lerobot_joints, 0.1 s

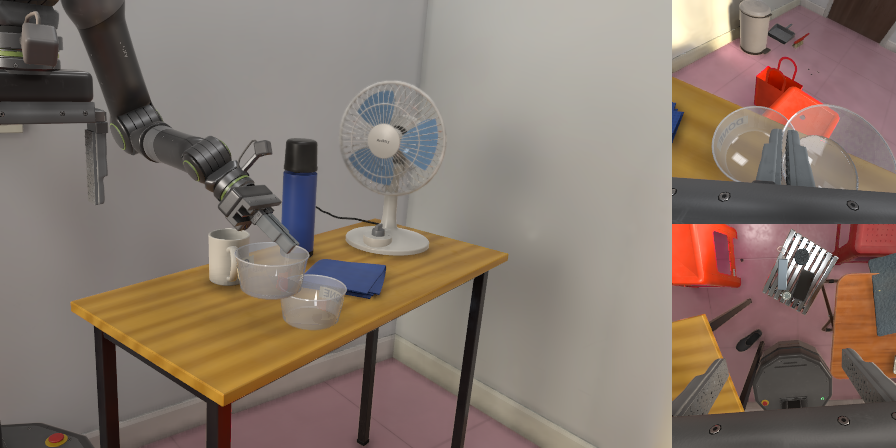R joints 53 -17 64 -6 -115 22, 599 4 290, 0 0 -100, 0 -100 0, 110. L joints -14 22 104 -8 -41 -135, 467 423 136, 77 29 -57, 44 -89 13, 4. Torso joints 815. Camera 1199 -149 436, -71 65 -27, 66 75 6
{"right_j1.pos": 52.6, "right_j2.pos": -16.6, "right_j3.pos": 64.4, "right_j4.pos": -5.7, "right_j5.pos": -114.8, "right_j6.pos": 21.9, "right_grip.pos": 100, "left_j1.pos": -13.6, "left_j2.pos": 21.6, "left_j3.pos": 104.2, "left_j4.pos": -7.9, "left_j5.pos": -40.8, "left_j6.pos": -134.7, "left_grip.pos": 3, "t1.pos": 815.3}

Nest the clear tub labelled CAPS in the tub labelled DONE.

{"right_j1.pos": 52.6, "right_j2.pos": -16.5, "right_j3.pos": 64.4, "right_j4.pos": -5.7, "right_j5.pos": -114.8, "right_j6.pos": 21.8, "right_grip.pos": 100, "left_j1.pos": -13.3, "left_j2.pos": 27.4, "left_j3.pos": 102.0, "left_j4.pos": -8.1, "left_j5.pos": -41.9, "left_j6.pos": -127.1, "left_grip.pos": 5, "t1.pos": 815.3}
